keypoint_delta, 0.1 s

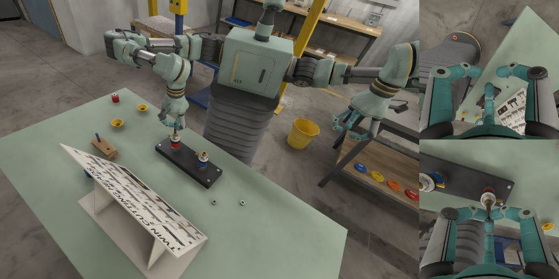R -66 525 573, 0 100 0, -63 0 78, 4, tips 0 -10 132, 9 4 132, -9 5 132. L 489 370 456, -1 100 0, 40 1 -92, 29, tips 0 22 133, 19 -11 132, -20 -11 132. Base. Camera 685, 10 71 70, 99 -13 0

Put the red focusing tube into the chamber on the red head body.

R500504501498500502503500495t500506496i491496494m509494493 L500500500498500504502500496t500500500i500500500m500500500 B500500500
